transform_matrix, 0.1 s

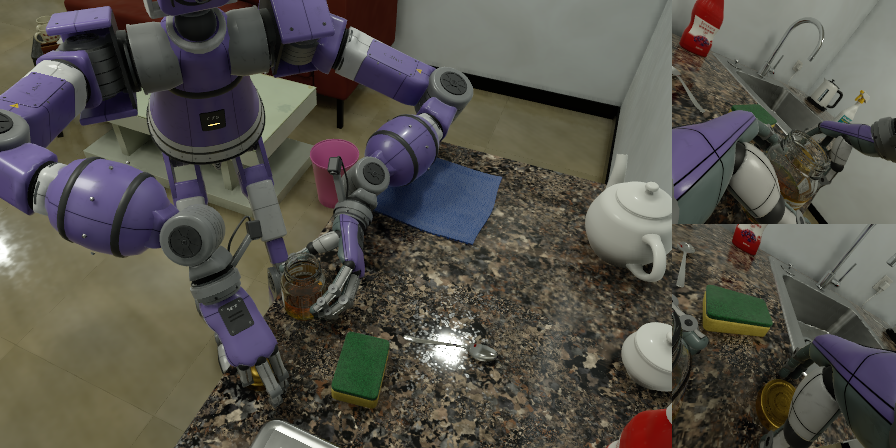R 631 -45 14, 0 0 -100, 97 26 0, 75, tips 15 4 124, 24 89 126, 6 98 125, -10 40 66. L 537 48 45, 22 -91 -35, -97 -23 -1, 84, tips 15 3 124, 21 -96 126, 4 -96 125, -13 -97 122. Camera 1032 -70 694, -66 23 -71, 34 94 -1
right matrix: -0.256 0.967 0.004 0.631 0.967 0.256 0.002 -0.045 0.001 0.004 -1.000 0.014; gripper: 0.075; thumb: 0.015 0.004 0.124; index: 0.024 0.089 0.126; middle: 0.006 0.098 0.125; ring: -0.010 0.040 0.066
left matrix: 0.067 -0.974 0.215 0.537 -0.339 -0.225 -0.914 0.048 0.938 -0.012 -0.345 0.045; gripper: 0.084; thumb: 0.015 0.003 0.124; index: 0.021 -0.096 0.126; middle: 0.004 -0.096 0.125; ring: -0.013 -0.097 0.122

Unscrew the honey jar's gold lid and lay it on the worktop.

right matrix: -0.256 0.967 0.002 0.631 0.967 0.256 0.002 -0.045 0.001 0.002 -1.000 0.015; gripper: 0.073; thumb: 0.015 0.003 0.124; index: 0.024 0.090 0.126; middle: 0.006 0.094 0.125
left matrix: 0.067 -0.974 0.215 0.536 -0.339 -0.225 -0.914 0.049 0.938 -0.012 -0.345 0.046; gripper: 0.087; thumb: 0.015 0.006 0.124; index: 0.021 -0.099 0.126; middle: 0.004 -0.099 0.125; ring: -0.013 -0.100 0.122
